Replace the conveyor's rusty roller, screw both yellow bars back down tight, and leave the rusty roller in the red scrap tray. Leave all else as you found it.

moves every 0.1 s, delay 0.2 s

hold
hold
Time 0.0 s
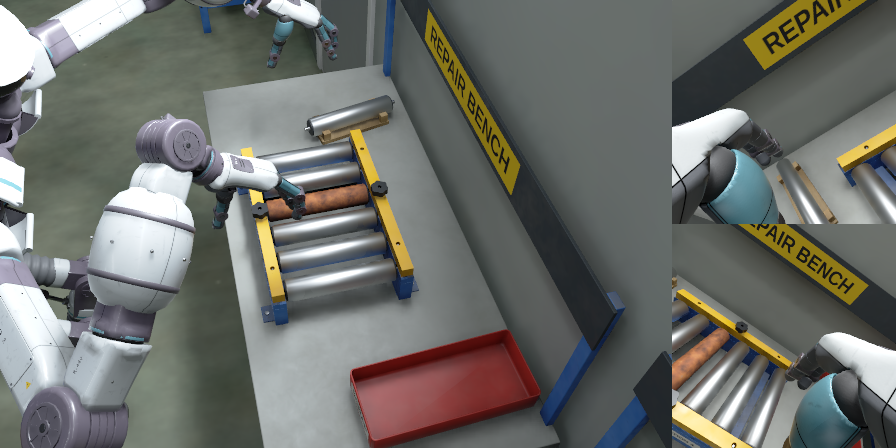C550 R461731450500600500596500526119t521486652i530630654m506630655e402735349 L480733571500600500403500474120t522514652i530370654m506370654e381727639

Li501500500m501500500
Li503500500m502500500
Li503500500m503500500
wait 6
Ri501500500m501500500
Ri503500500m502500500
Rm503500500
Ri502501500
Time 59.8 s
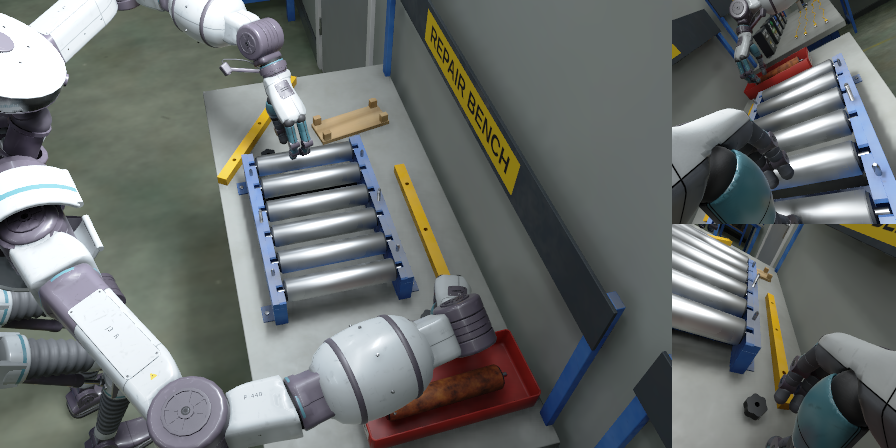C550 R550781425501600508522492597037t522530653i533588654m509588654e446732348 L470774543505600494440508579042t521473653i533411655m509411654e364719632

R500497544500519500500 L478509546502485502500e458494514
R501498543500519500500t500499500 L478509546501485502500e457497513
R500499543499518500500e511496511 L478510546501485502500e459499511
R500500544499518500500 L479512545502485502500e461502509
R501498544499519500500 L481511542502486501500e464501507
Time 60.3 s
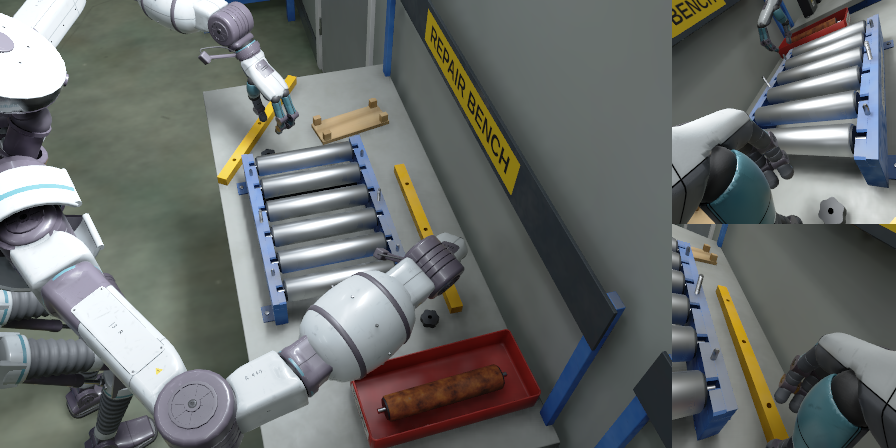C550 R550779446502600505552494585041t521527653i533589654m509589654e448731350 L459778566503600497421504561042t521473653i533411655m509411654e340717641

R501501543499519500500 L482514537501487502500e468504505
R501501543499519500500 L487511528501490501500e477503503
R501502543499519501500 L492510518501494501500
R501503543499519501500 L496507509
R501505543499518501500 L499503503500499500500
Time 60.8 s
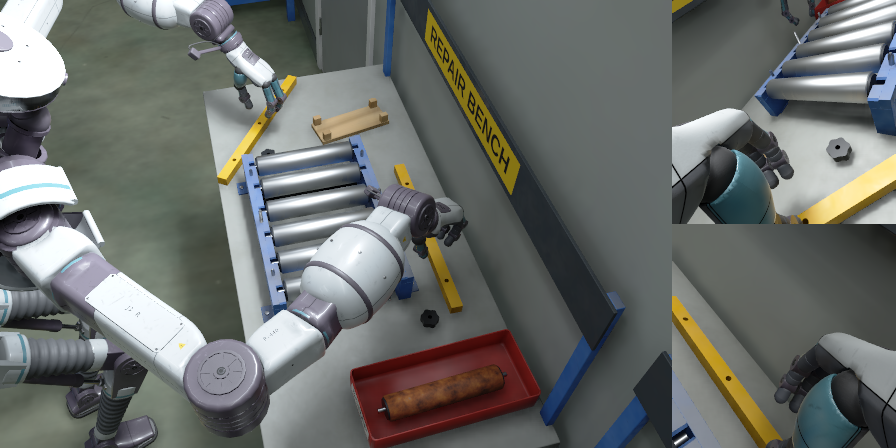C550 R550779469502600502579497562042t521527653i533589654m509589654e458728361 L449784587501600500408501539042t521473653i533411655m509411654e321719645

R501506541499517500500
R500507537499516500500e520497535
R500510527500513501500e515498528
R500511517500509500500e510499520
R500507507e505501510
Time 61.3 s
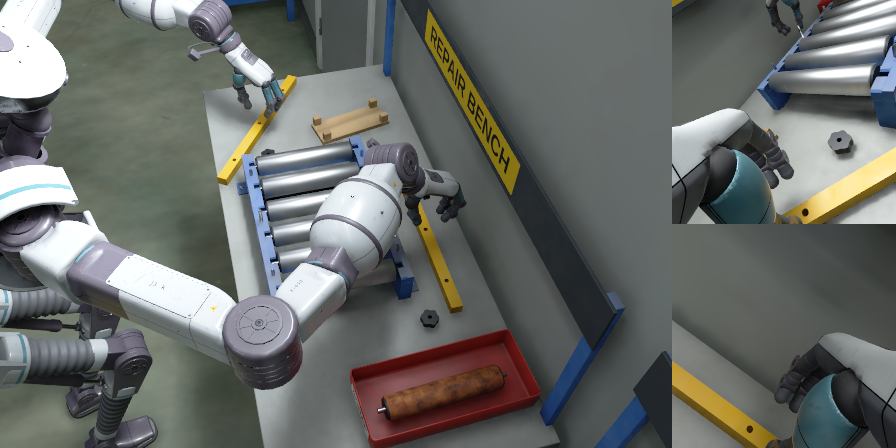C550 R551782493500600501595499530042t521527653i533589654m509589654e470727380 L447786590500600500407501537042t521473653i533411655m509411654e319720645

R500502502500501500500
hold
hold
hold
hold
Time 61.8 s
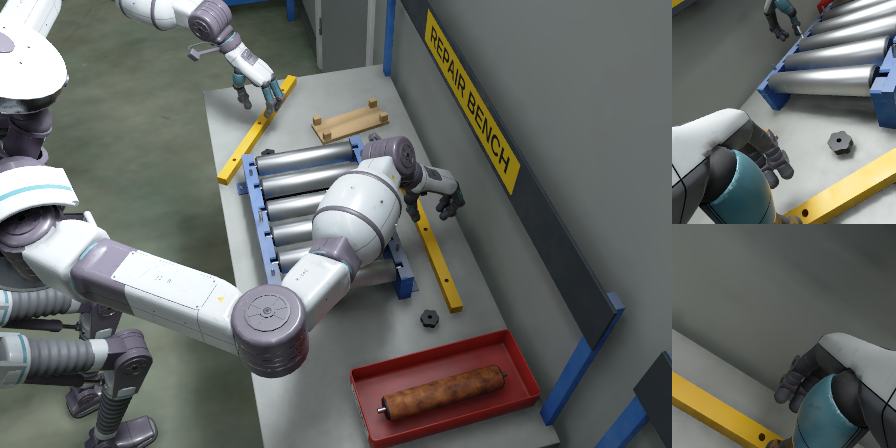C550 R551785496500600501597500524042t521527653i533589654m509589654e473727385 L447786589501600500407501537042t521473653i533411655m509411654e319720645

L501500500
R500501500 L501501500
hold
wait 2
R500511500 L499509500
R501522500499501500500 L497520500500500501500e502505500
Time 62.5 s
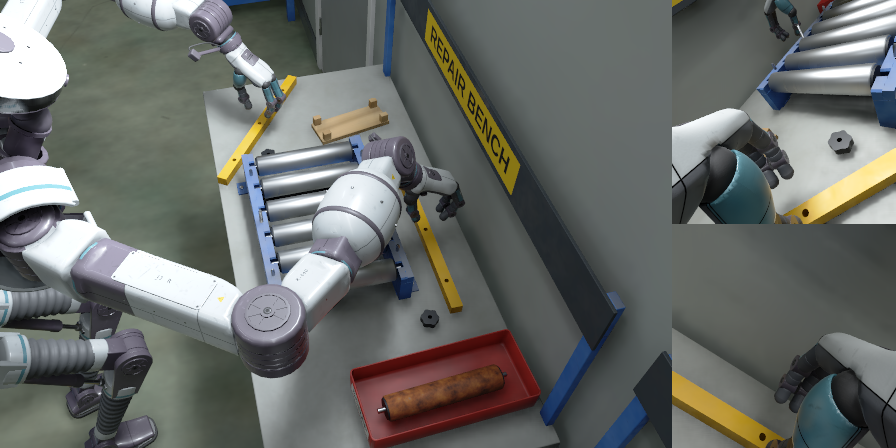C550 R551785496500600501597500524042t521527653i533589654m509589654e473727385 L448786590501600500407501537042t521473653i533411655m509411654e319720645

R501531500 L498528500e503506500
R501533501 L499529500
R500527500 L499524500
R499518500 L499516500
R500507500 L500507500
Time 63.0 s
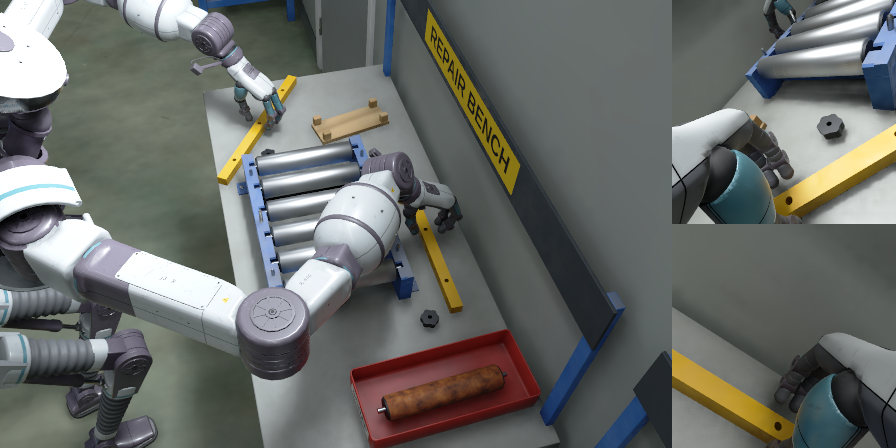C550 R551798496500600499597500523042t521527653i533589654m509589654e473731386 L447798589499600500407499537042t521473653i533411655m509411654e320723645

R500502500
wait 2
R500501500t500503500i500498500m500497500 Lt500497500i500503500m500503500
R500502500t500504500i500497500m500496500 L500501500t500496500i500505500m500505500
Rm500496500 Lt500496500m500505500
Rt501504500i500497500m500496500 Lt500497500i500505500m500505500
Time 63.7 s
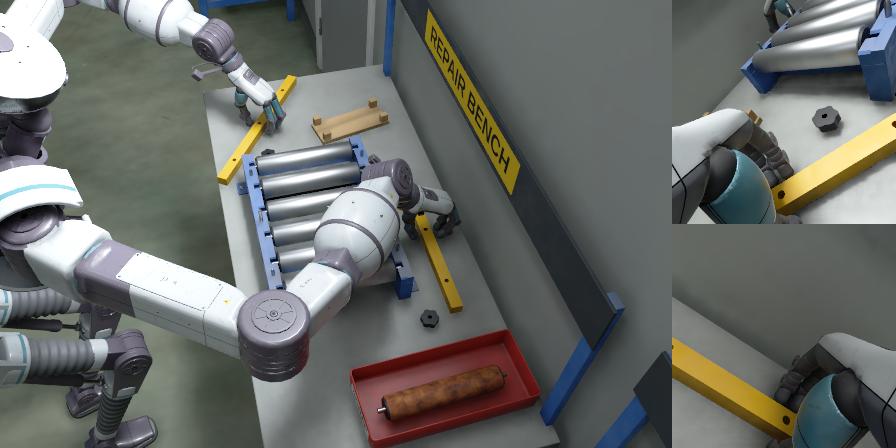C550 R551801496500600500597500523041t521527653i533588654m509588654e473733386 L447801589500600500407500537041t521472653i533412655m509411654e321725645

Rt501504500i500497500m500496500 Lt500497500i500505500m500505500
Rt501504500m500496500 Lt500497500i500505500m500505500
Rt500505500i500497500m500496500 Lt500497500i500505500m500505500
Rt500505500i500497501m500496500 Lt500496500i500505500m500499500
Rt500505500m500496500 Li500502500
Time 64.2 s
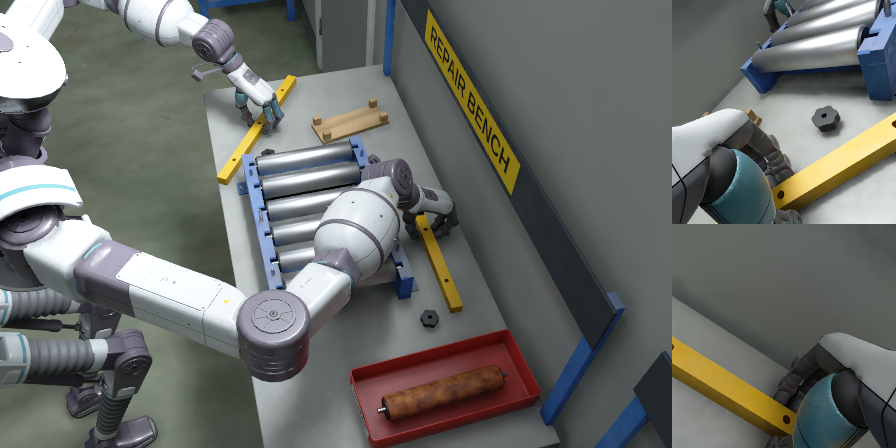C550 R551801496500600500597500523032t521530653i533584654m509581654e473733386 L447801589500600500407500537028t522467653i533420655m509420655e321725645

Rt500505500i500496500m500495500 Lt501489497i499506498m500506498
Rt500506500i500494500m500501500 Lt502476493i498512496m499514495
Rt500501500i500494500 Lt503466487i498518493m499518492
Ri500498500 Lm499516493
Rt502516496i499494498m500492498 Lt504466487i497518493m499517493
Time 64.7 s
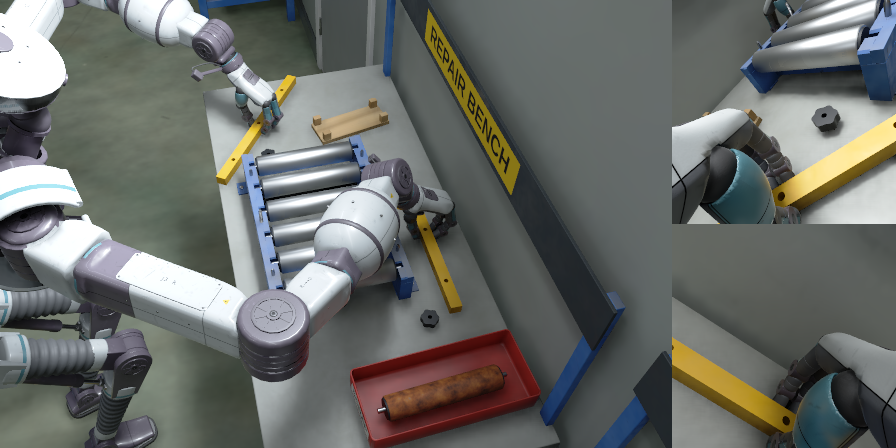C550 R551801496500600500597500523024t521533654i533578655m509578655e473733386 L446801589500600500407500537021t522464653i533423655m509422654e321725645

Rt503530491i498489496m499486495
R500501500t504539485i498483493m499483492 L501498500i497518494
R501494500m499484493 L501490500
R500484500m499483493 L500479499
R493472502i497483494e499488498 L500465497501498500500e498484499
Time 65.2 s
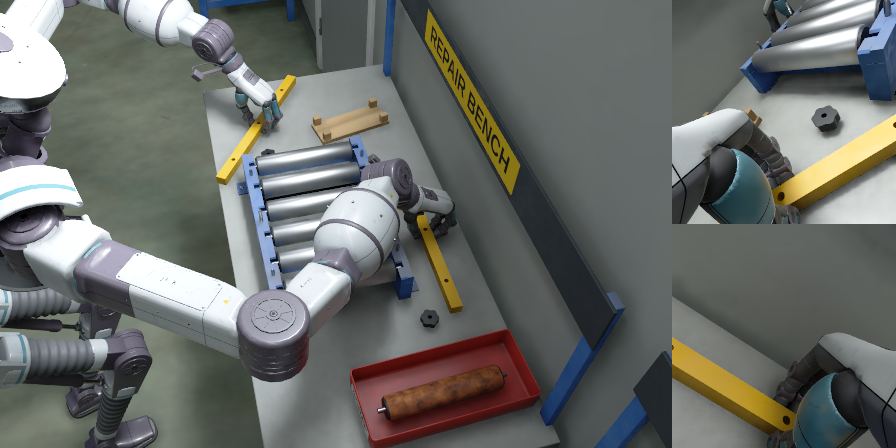C550 R551801496500600500597500523020t521536653i533576655m509576654e473733386 L447801589500600500407500537020t522463653i533423654m509423654e321725645

R485464504m498482492e498486496 L499455493501496500500e500479499
R477460507e498485497 L500450486500495500500e503477496
R471461509e498486497 L502453478500495500500e508476496
R467463512e498487497 L504457469500494500500
R465466512e499486500 L504464462500493500500
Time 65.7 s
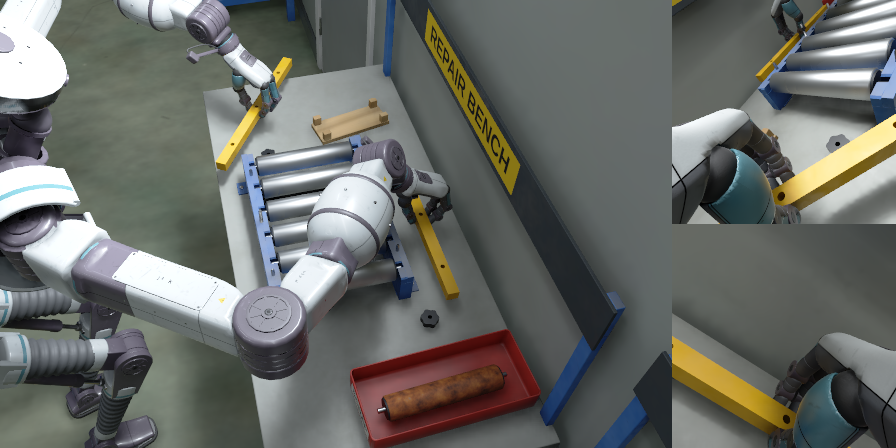C550 R545787498500600500597500523020t521537653i534577655m510577655e472728384 L447783586500600500405500532020t522463653i533423655m509423654e320717644

R466469512500499501500 L504472455500492500500
R469473511 L504477451500492500500
R476485508 L504485449500492500500
R485493506 L505489448500492500500e540477483
R493498503 L506493447500492500500e543476480
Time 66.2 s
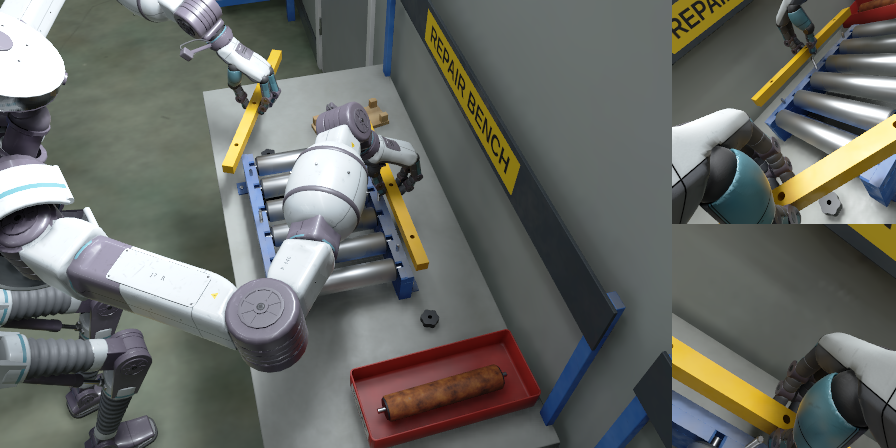C550 R527770503500600500597500524020t521537653i534577655m510577655e472721384 L449764565500600500402500519020t522463653i533423655m509423654e332704640

R497499500 L506495447500491500500e546479477
L505499446500491500500e549483474
L504502446500492500500e550484470
Rt505536486i497482493m498481491 L504503447500492500500e550485466
L505504447500492499500e550486462
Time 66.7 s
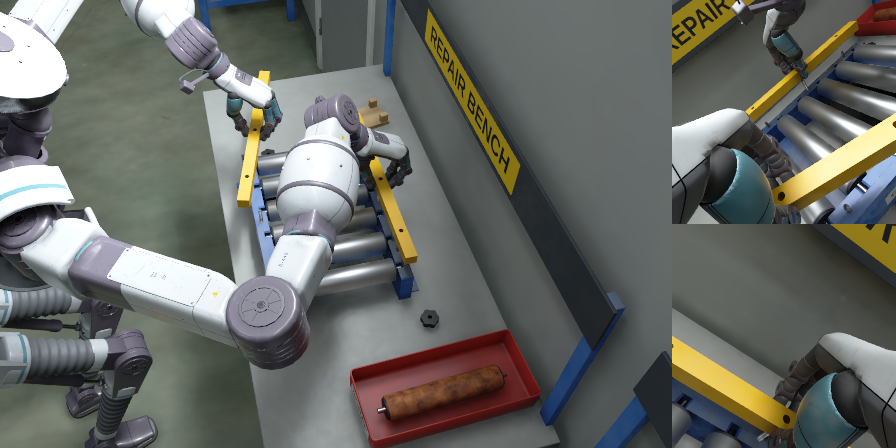C550 R523768505500600500597500524020t521537653i534577655m510577655e472721385 L452761536499600500400499502020t522463653i533423655m509423654e357693629

L505507447500492499500e549488459
L505508448500492500500e548491456
L504509450500492500500e545494454
R500499500 L504509454500493500500e539495456
L503508464500494500500e530498464
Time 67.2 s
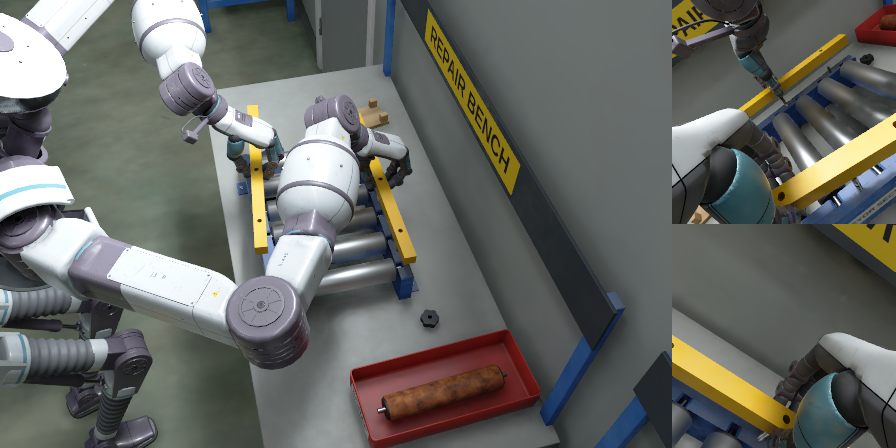C550 R523768505500600500597500524020t521537653i534577654m510577654e472721385 L455764509500600501401500488020t522463653i533423655m509423654e384686608

L502505476500496500500e519498475
L500502488499498499500
hold
hold
hold
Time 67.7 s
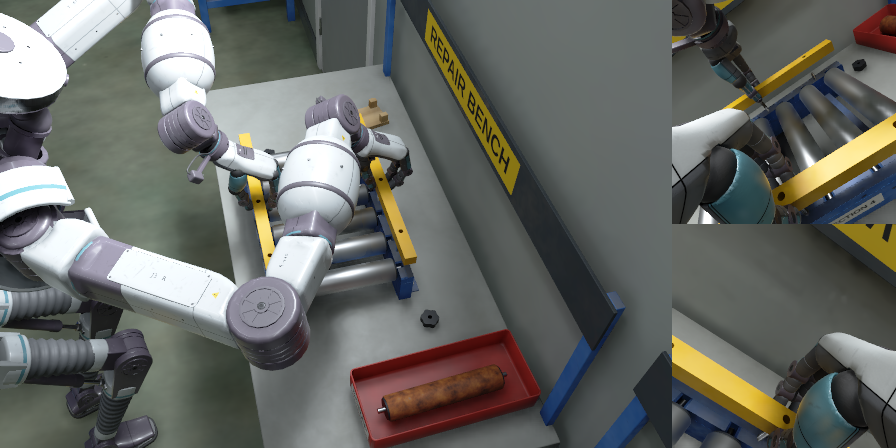C550 R523768505500600500597500524020t521537653i534577654m510577654e472721385 L457769489500600500403500477020t522463653i533423655m509423654e398685591

R500503499 L501503500
R499507499 L502507500500500501500
R499508499 L501508500
R500507500e499498498 L500506501
Re500499500 L499503501
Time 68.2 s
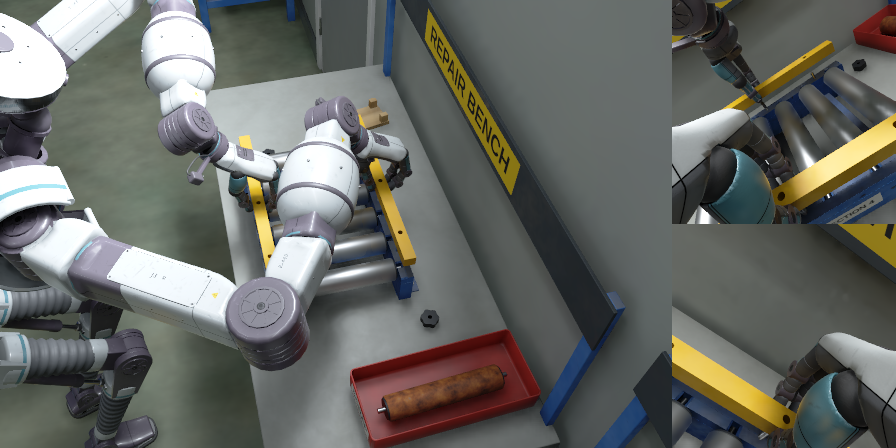C550 R523770505500600500597500524020t521537653i534577654m510577654e472722384 L457770489500600500403500477020t522463653i533423655m509423654e399686591

L499501500
hold
R500498500
R500501500 L500500500
R500506500 L500506500
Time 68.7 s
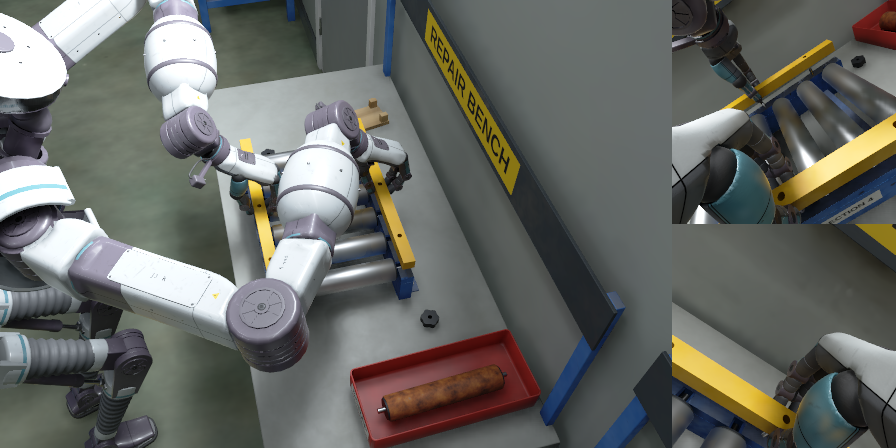C550 R523772505500600500597500524020t522537653i534577654m510577654e472722384 L457772490499600500403499477020t522463653i533423655m509423654e399688591

R500511500 L500512500
R500514500 L500515500
R500514500 L500514500e504506498
R499513499 L499511500e503503497
R499509499 L499508500
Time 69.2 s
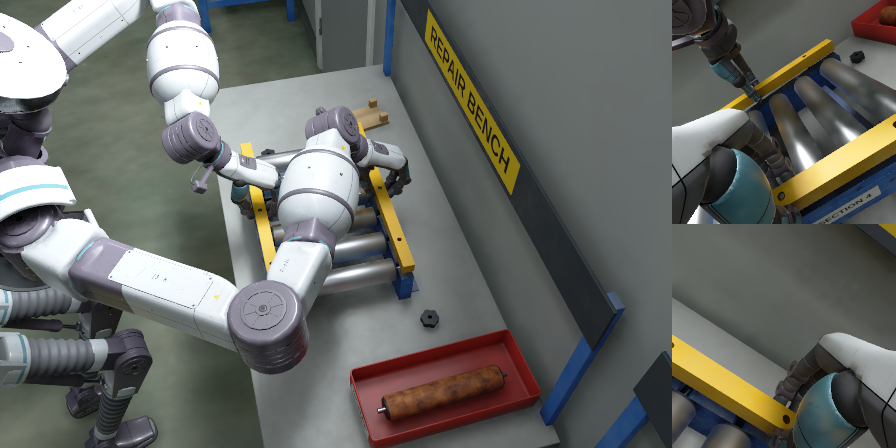C550 R523775505500600500597500524020t522537653i534577654m510577654e472724384 L457776490499600500403499477020t522463653i533423655m509423654e401691591

R500505500 L499505500
hold
hold
Rt502519495i499491497m499490496 Lt501483495i499509497m499509497
Rt500501500i500500501m500499500 L500503500t500499500i500501500m500501500
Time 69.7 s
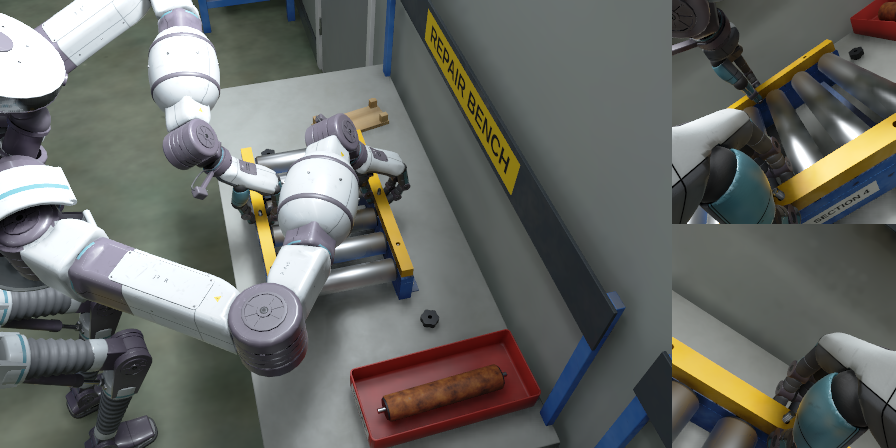C550 R523780505500600500597500524020t522537653i534577654m510576654e472725384 L457780490500600500403500477020t522463653i533423655m509423654e402692591

Rt500499500i500501500m500501500 Lt500501500i500499500m500499500
hold
Rt500500499i500501499m500501499 Lt500500499i500499500m500499500
R500499500i500501500m500501500 L499501500i500499500m500499500
R500491500t500496500i500505500m500505500 L499492500t500504500i500494500m500494500
R500482499t500493500i499509500m499510500e499491499 L500482501t500508500i500489499m500489500
R501479496500499499500t500493500e497489495 L500478507t500507501i500491500
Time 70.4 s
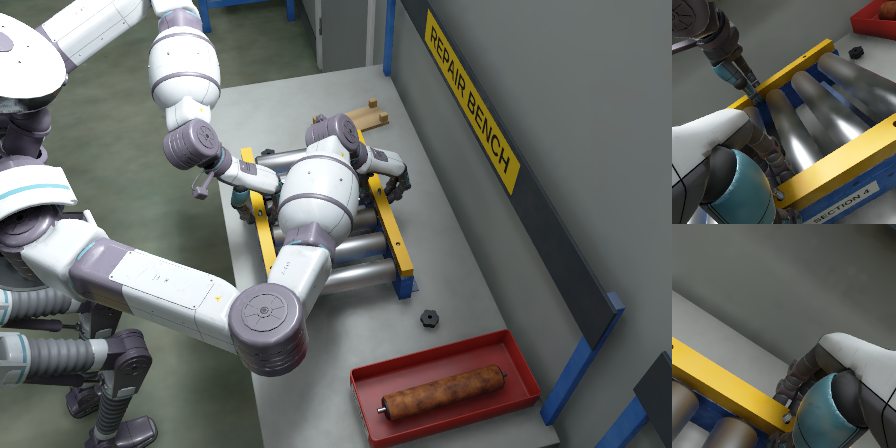C550 R523780505500600500597500524025t522534653i534579654m510579654e472725384 L457780490500600500403500477025t522466653i534422655m509422654e402692591

R502481491500497499500t500501500i500501500m499501500 L499481516500502500500t500500501i500498500m500498500
R507485481500493500500t499500500i500501500m500501500 L499485530500503500500t500501500i500499500m500499500e474492528
R511489470500490501500t500497500i500504500m500504500 L499488543500504500500t500504500i500496500m500496500
R514491460500488500500t500492500i500509500m500508500 L498491550500505500500t500509500i500492500m500491500
R516492455500486500500t500492500i500508500m500508500 L498494553500506500500t500507500i500493500e456507544
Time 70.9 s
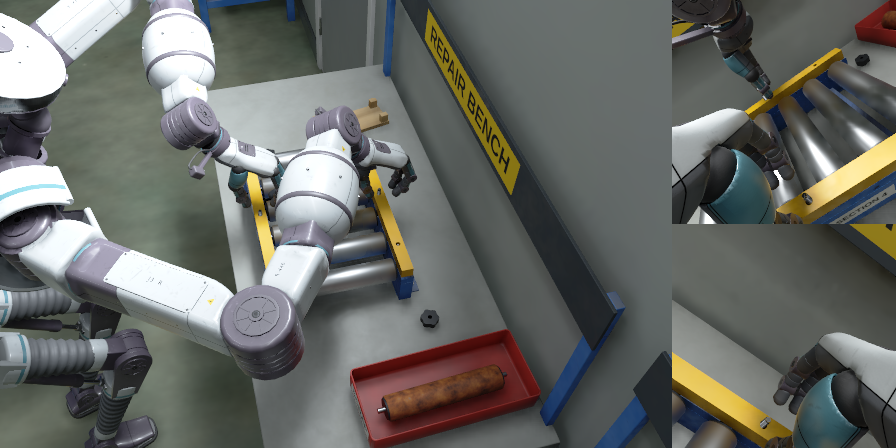C550 R524771500501600500596499529037t521529653i534586655m509587654e470722379 L457771497500600500402500480039t522472653i534412654m509412654e394687598

R517494452500485500500i500505500 L498497554500506500500e454508541
R517497452500485501500 L498500553500505500500e455511537
R517500452500486501500 L498504553500505501500e456514534
R517502452500486500500 L499506553500505500500e456516531
R517505452500485500500 L498510553500505500500e457519528
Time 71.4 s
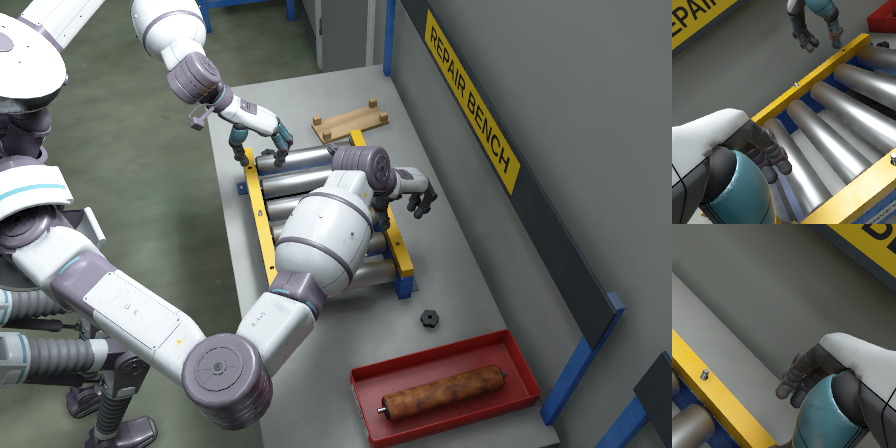C550 R533767476500600500585500553055t521520653i534596655m509596654e457725360 L456768526500600500401500490056t522480653i534404654m509404654e370691621

R517508453500485500500 L498515551500505500500e460520524
R517511454500486500500 L499522545500505500500e467520519
R516517456500486500500 L499529538500504500500
R514524462500487500500 L500530524500503500500
R511529470499490500500 L500525511
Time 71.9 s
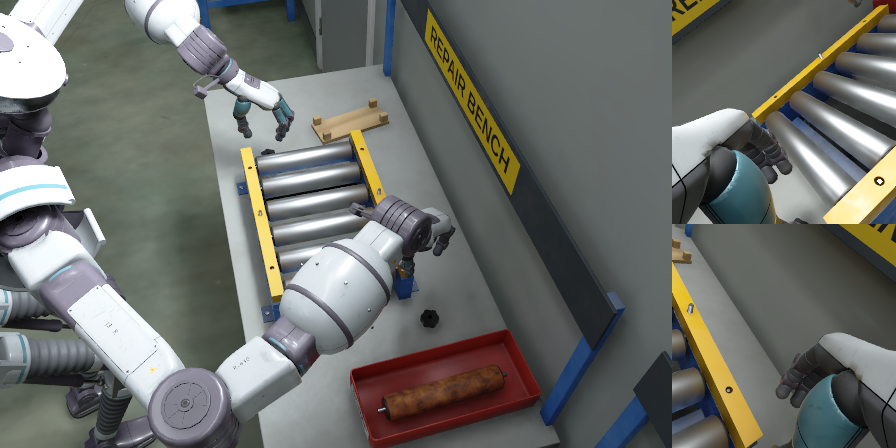C550 R541770453500600500569500573056t521520653i534596655m509596654e447728349 L455774551500600500400500499056t522480653i534404654m509404654e348702635

R507527482499493500500 L500514503
R503521492500495500500 L500505501501500500500
R500512497
hold
hold
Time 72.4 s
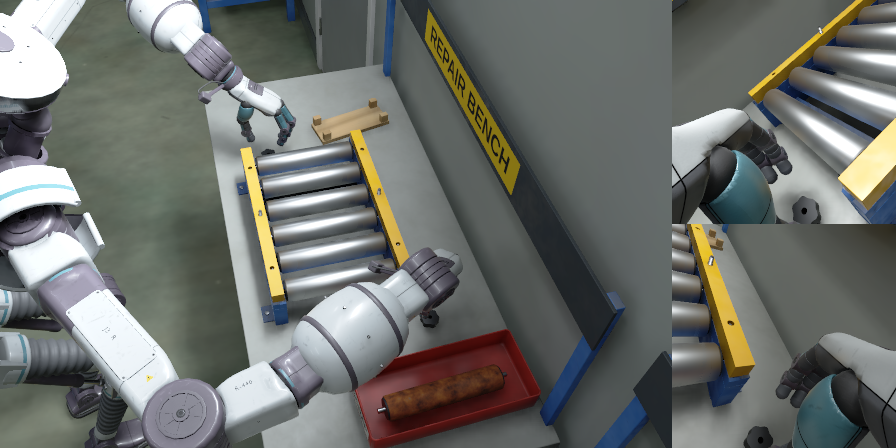C550 R547783437500600500553500585056t521520653i534596655m509596654e445731347 L454786560500600500400500503057t522480653i534404654m509404654e344709638

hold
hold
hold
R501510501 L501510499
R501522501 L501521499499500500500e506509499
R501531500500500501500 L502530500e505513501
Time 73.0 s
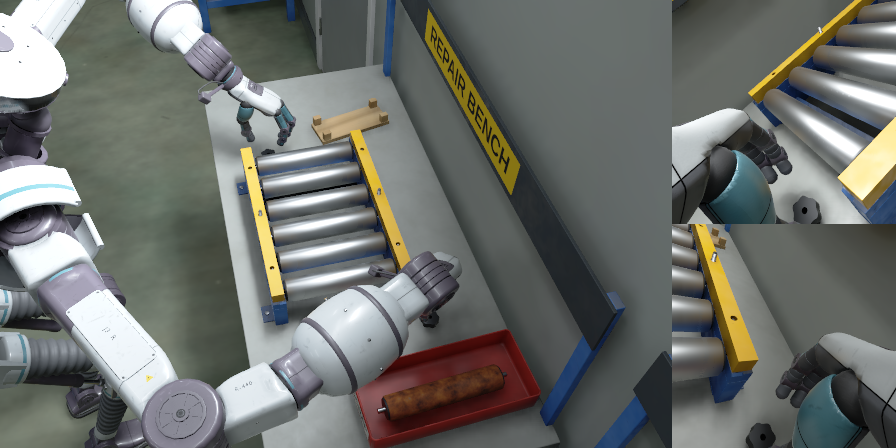C550 R547784437500600500552500585056t521520653i534596655m509596654e444731346 L454786560500600500400500503057t522480653i534404654m509404654e344709638

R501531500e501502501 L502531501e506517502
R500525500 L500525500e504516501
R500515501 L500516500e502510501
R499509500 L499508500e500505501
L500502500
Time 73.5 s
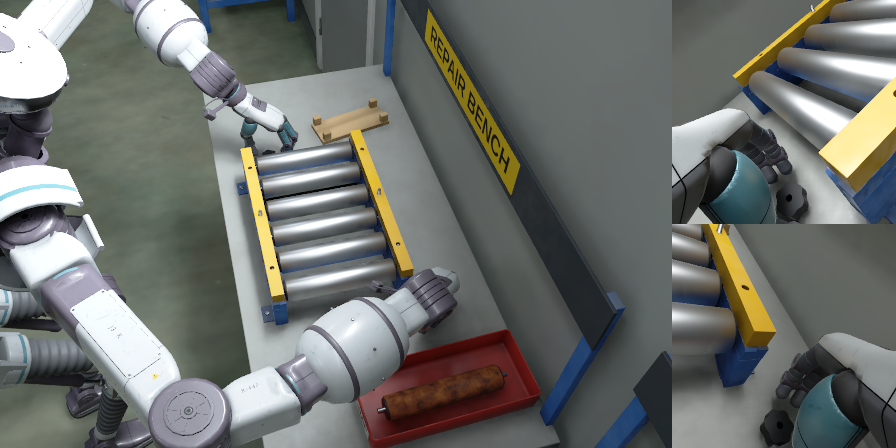C550 R548798437500600500552500585056t521520653i534596655m509596654e445733347 L455799560499600500400499503057t522480653i534404654m509404654e347716639

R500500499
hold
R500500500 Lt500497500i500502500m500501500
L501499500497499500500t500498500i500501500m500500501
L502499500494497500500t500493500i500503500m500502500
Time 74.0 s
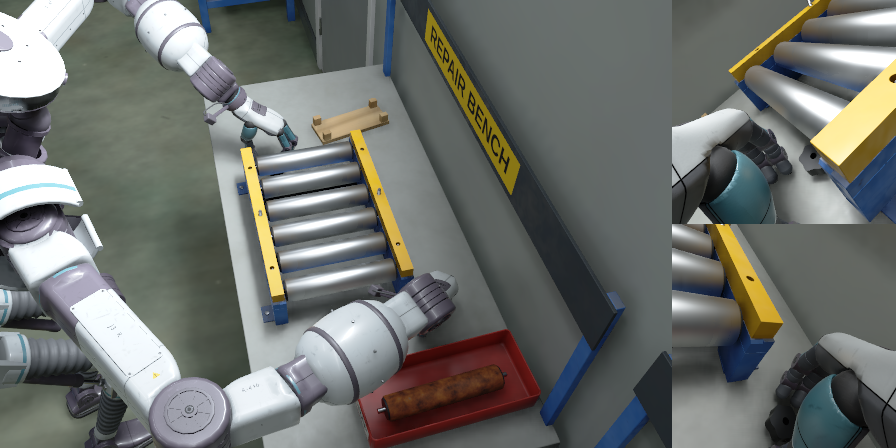C550 R547800437500600500552500585056t521520653i534596655m509596654e445733347 L455802560500600500400500503057t522480653i534404654m509404654e347717639

L502500500490495500500t500499500i500501500m500501500
L503500499487494500500t500498500i500501500m500502500
L504500498485494499500t500502500i500501500m500502500
L504500497484494499500e486512506
L503500496484494499500e487512505
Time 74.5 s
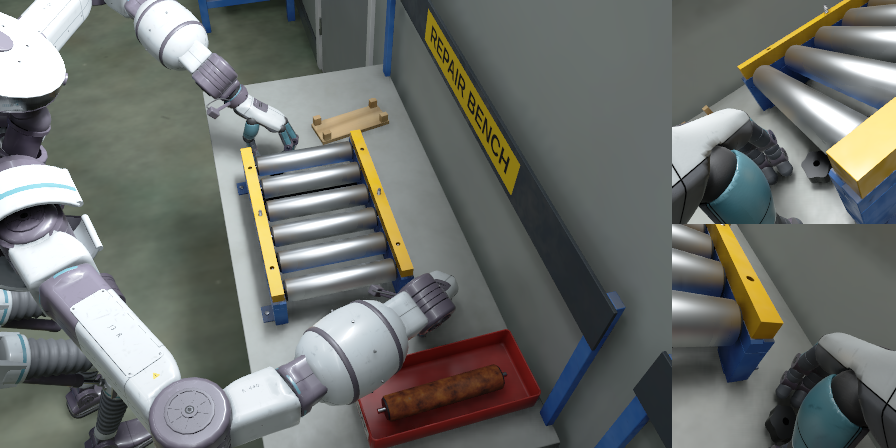C550 R547800437500600500552500585056t521520653i534596655m509596654e445733347 L456801559500599486400500496050t522476653i534406654m509405654e344721640

L504500494485494499500e491515503
L504501492488496499500e495512502
L503502489491498498500
L503501487493499499500
L503501487495500499500m500499501
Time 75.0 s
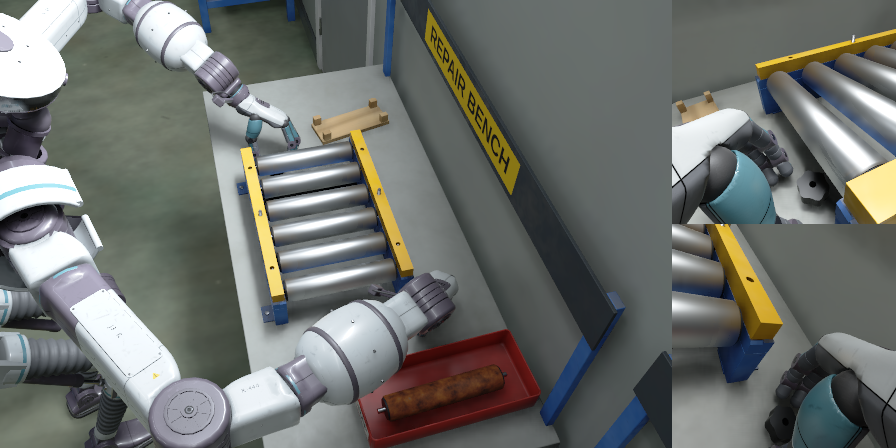C550 R547800437500600500552500585056t521520653i534596655m509596654e445733347 L458801555505592460401499486050t522477653i534407654m509407654e339728642

L503502487495500499500
L502502489496500500500
L501502493
L500502497499500500500m500498501
hold
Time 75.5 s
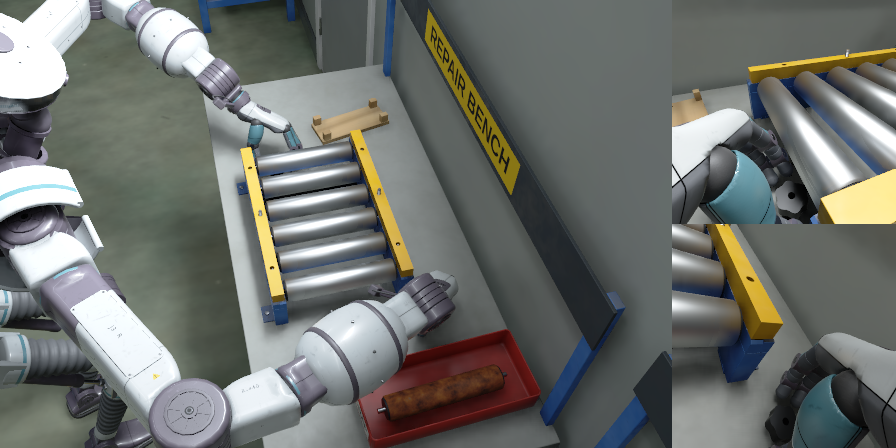C550 R547800437500600500552500585056t521520653i534596655m509596654e445733347 L460801549507587451401500485050t522477653i534407654m509408654e340732642

hold
L500501499t500499500i500501500m500501501
L501500498t500495500i500505500m500504500
Lm500505500
Lt500496500i500505500m500505500
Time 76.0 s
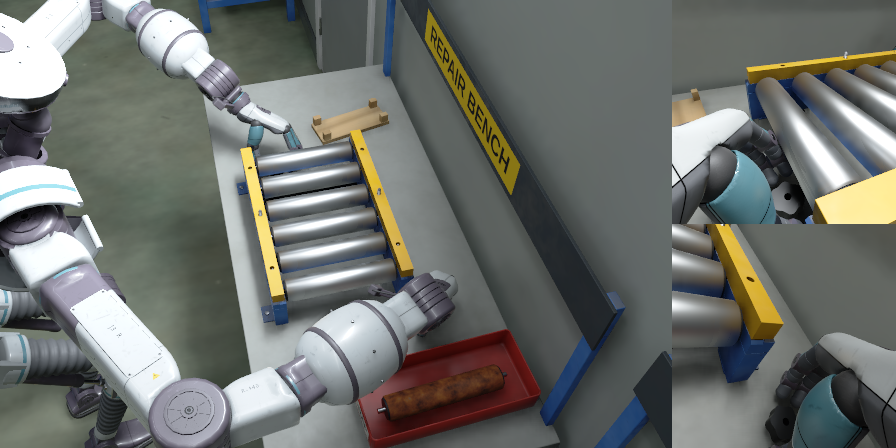C550 R547800437500600500552500585056t521520653i534596655m509596654e445733347 L460801548508586450401500485050t522477653i534407654m509408654e341733642

Lt500496500i500505500m500505500
Lt500496500i500505500m500505500
Lt500496500i500505500m500505500
Lt499501500i500505500m500502500
Lt500498500i500501500
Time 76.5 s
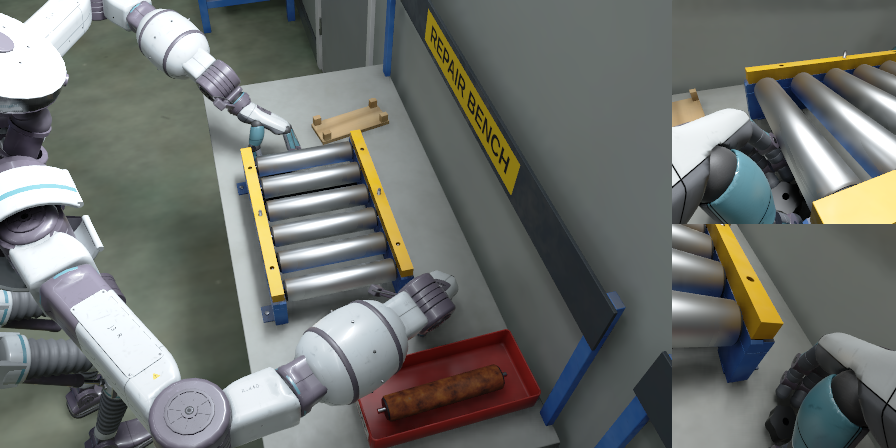C550 R547800437500600500552500585056t521520653i534596655m509596654e445733347 L460800548507587450401500485036t522471653i534415655m509415654e341733642

Lt500493499m499502499
Lt501489498i499502499m499503499
L499501501m500504499
L498501508t500490498i499506499m500506499
L496501516m500506498e488495503
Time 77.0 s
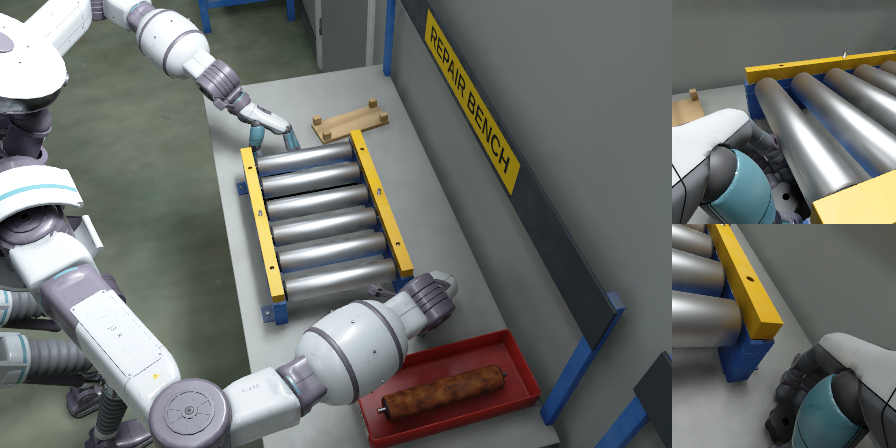C550 R547800437500600500552500585056t521520653i534596655m509596654e445733347 L460800548507587450401500485033t522469653i534417655m509416655e341733642

L495500521e486492503
L495500523
L495501522t500492499i500504499m500504499
L496500519t500493499
L498500511
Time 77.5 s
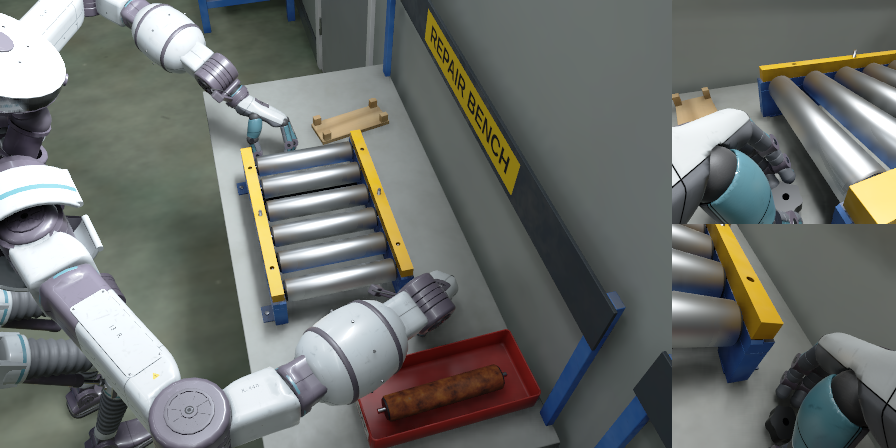C550 R547800437500600500552500585056t521520653i534596655m509596654e445733347 L458800554507587450401500485032t522469653i533417655m509417655e335730643

Li500503499
L500500500
hold
Lt500494499i499502500m500503499
Lt500498500i500501500m500501500
Lt500501500i500500499m500499500
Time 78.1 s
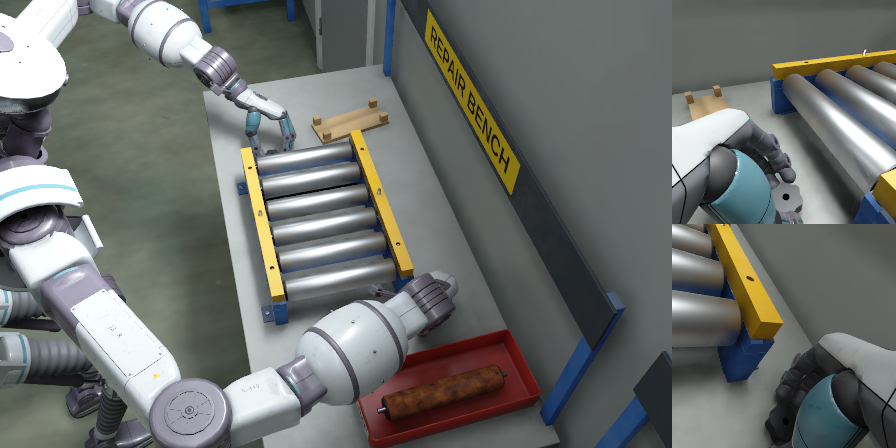C550 R547800437500600500552500585056t521520653i534596655m509596654e445733347 L457800561507587450401500485033t522470654i534417655m510417655e331730644

Li500499500
Lt500501500m500499500
Lt500501500i500499500m500499500
Lt500503500i500497500m500497500
Lt500506500i500493500m500492500
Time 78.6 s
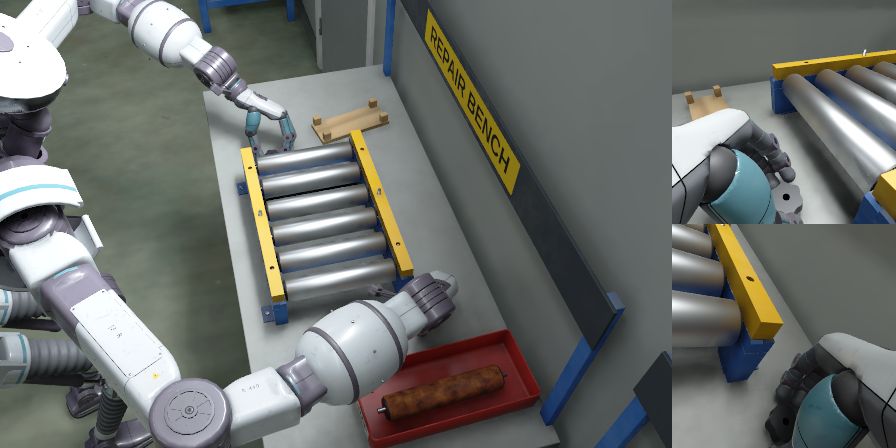C550 R547800437500600500552500585056t521520653i534596655m509596654e445733347 L457800561507587450401500485036t522472654i534416655m510415655e331730644

Lt500508500i500490500m500490500
Li500491500m500491500
Lm499494500
hold
Lm499498500
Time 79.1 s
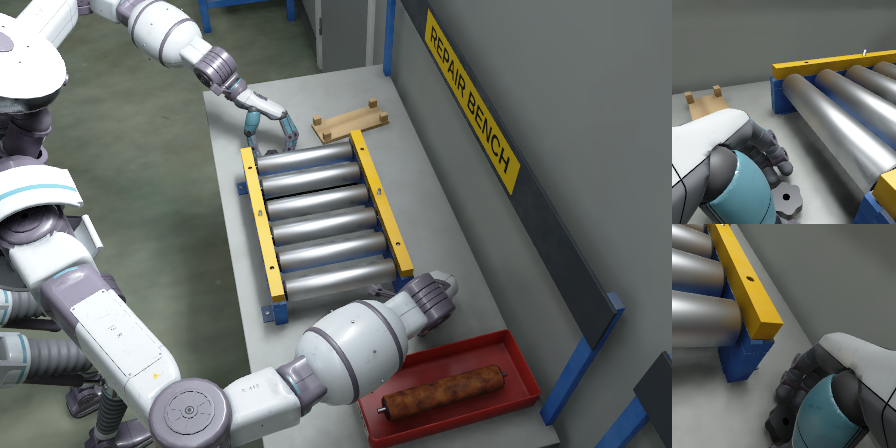C550 R547800437500600500552500585056t521520653i534596655m509596654e445733347 L457800561507587450401500485055t521480654i534405655m510404655e331730644

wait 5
Lm500500499
L501500499504501501500
L501500498508503501500m500501500
L501500496513503502500
L500501496516503502500e521484494
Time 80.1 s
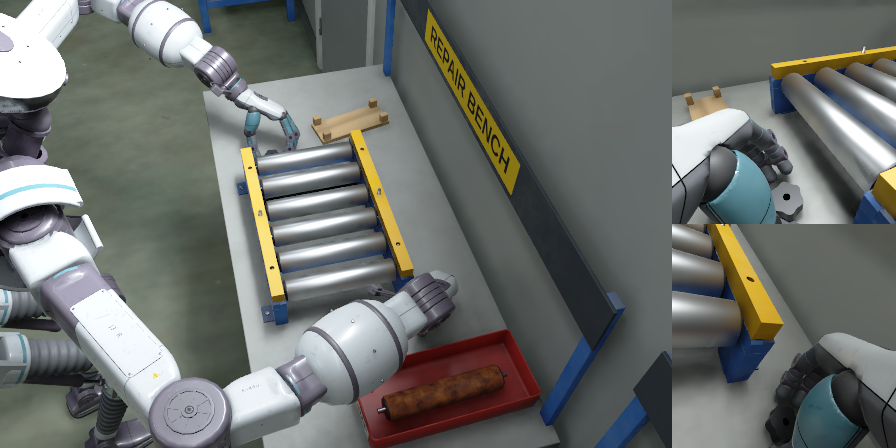C550 R547800437500600500552500585056t521520653i534596655m509596654e445733347 L457800561507588452401500486058t521480654i534404655m509402654e332729644

L500501496517504502500
L501501496517504502500
L501501496516504501500
L501501496516504501500
L500500497514503501500
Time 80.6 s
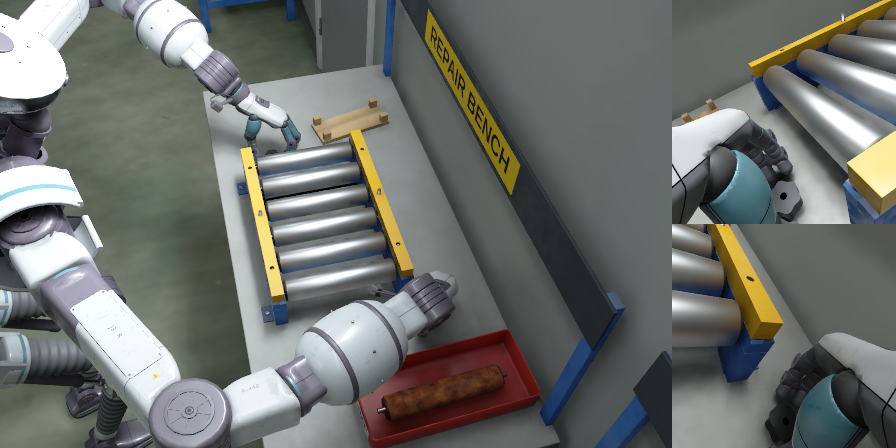C550 R547800437500600500552500585056t521520653i534596655m509596654e445733347 L457801560501598481400500493057t521480654i534404655m509403654e342722641

L500500497510502500500e514489494
L500501498505501500500
L500500499502501500500
hold
hold
